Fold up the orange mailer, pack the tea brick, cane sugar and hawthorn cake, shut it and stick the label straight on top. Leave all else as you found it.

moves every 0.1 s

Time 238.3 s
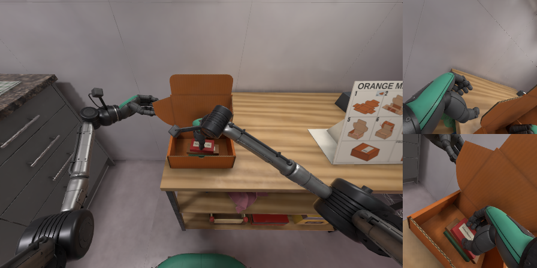C546 R497609343499600501473499596029t515524624i521568625m504569625r487570622l473572609e576583277 L455592373596529507506506400045t515483624i521423625m504423625r487422622l472421609e427593264 E500539

R501515498i500501500m500501500 L512490513499498491500e501496506
Rt500500501
Ri500501500 L500502502500499500500
hold
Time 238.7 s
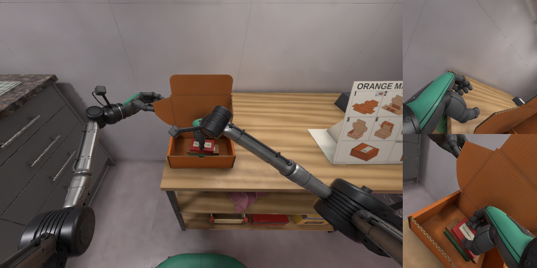C546 R497609343500600501473499596029t515525624i521569625m504569625r487570622l473572609e576583277 L457590375597524509508505400045t515483624i521423625m504423625r487422622l472421609e427592266 E500539

Rt500504500i500497500m500499500
Rt501507499i500495500m500498500 L500500502
hold
Rt501506499i500496499 L500501503
Rt501505499i500498499 L499501503
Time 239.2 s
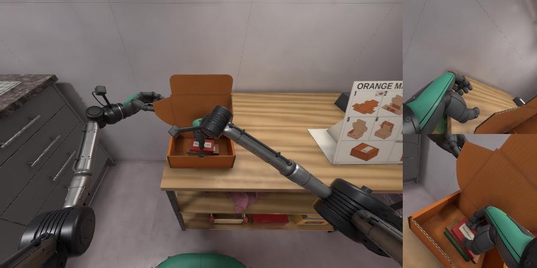C546 R497609343499600501473499596027t515526624i521568625m504568625r487570622l473572609e576583277 L457590376597524509508506400045t515483624i521423625m504423625r487422622l472421609e427592266 E500539

Rt500503500m500501500 L499501503
Rt500501500
Ri500501501
Rt501501500i500500501
Rt501502500 L500502495
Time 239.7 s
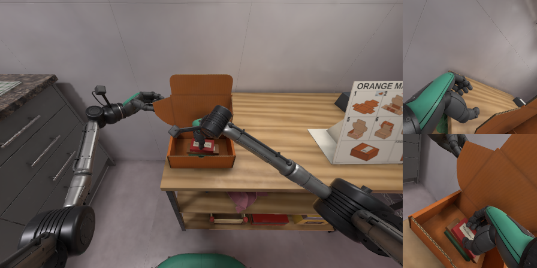C546 R497609343499600501473499596026t515527623i520566625m504568625r487570622l473572609e576583277 L457590376597524509508506400045t515483624i521423625m504423625r487422622l472421609e427592267 E500539

L501502486
Rt501502500 L502502480499501500500
Rt500501500 L503502478
Rt500500501i500502500 L506502479
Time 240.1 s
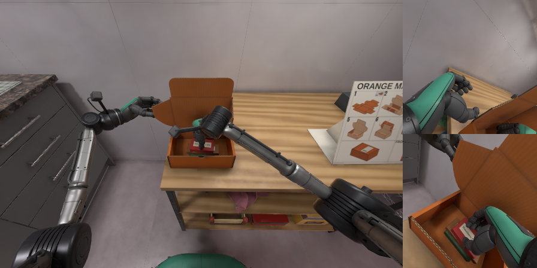C546 R497609343499600501473499596026t515526623i520566625m504568625r487570622l473572609e576583277 L458590366597524509508505400044t515482624i521423625m504423625r487422622l472421609e426596259 E500539

L510501480
Rt500499501 L515498483
Rt501500501 L519496487t501502500e502506486
Rt501501500i500501500 L522494492t501504500e496503490
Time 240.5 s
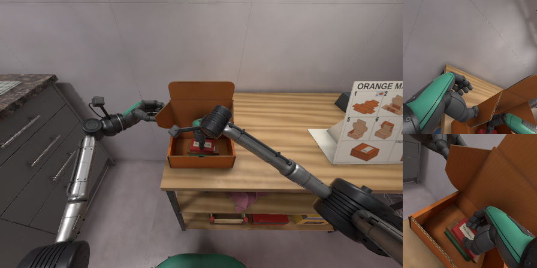C546 R497609342500600500473499596026t515527623i520567625m504568625r487570622l473572609e576583277 L464589359597524509508505400041t514479624i521423625m504423625r487422622l472421609e427600251 E500539

Rt501502500i501500500 L523491495t501506500e495501495
L524490498t503507501
Rt501504500m500499500 L525490501
Ri500499500 L519493503t504505501
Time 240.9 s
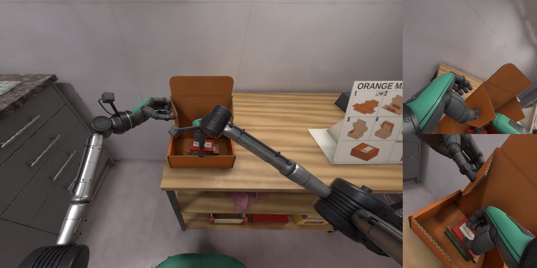C546 R497609342500600501473499596026t515527623i521567624m504568624r487570622l473572609e576583277 L473584358597524508507505400047t514486624i521423625m504423625r487422622l472421609e427600250 E500539

hold
L502501503t502500500
Lt502499500
R502514500t501503500i500499500 L501501502t501500500r500501500l500501500
